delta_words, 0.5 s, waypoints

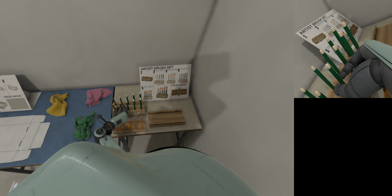R -194 794 478, -18 41 90, 98 2 18, 5, tips 19 39 149, 21 74 150, 8 52 87, -13 49 78. Base. Head 40 54. Camera 1677, 0 81 58, 100 0 0

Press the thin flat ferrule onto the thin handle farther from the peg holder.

R right 1 up 13 near 33 tipnear 3 ccw 10 tipright 8 open 1t500500499i500500500m500500501r500500501 B500500500 E499500
